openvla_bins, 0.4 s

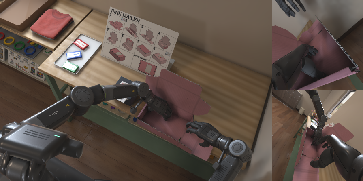R 264 210 1111, -24 26 94, -67 -75 4, 76, tips 15 5 124, 21 88 125, 4 105 125, -12 88 122, -27 90 109. L 117 126 1305, 8 41 91, -88 -40 26, 82, tips 16 4 125, 22 -96 126, 4 -91 126, -12 -97 121, -27 -96 107. Base. Camera 1924, 1 -54 -84

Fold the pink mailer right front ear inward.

130 133 124 131 120 137 194 128 128 128 128 128 128 128 124 128 128 128 128 128 128 128 128 128 128 128 128 128 181 128 133 128 128 126 127 128 126 128 128 128 128 128 128 128 128 128 128
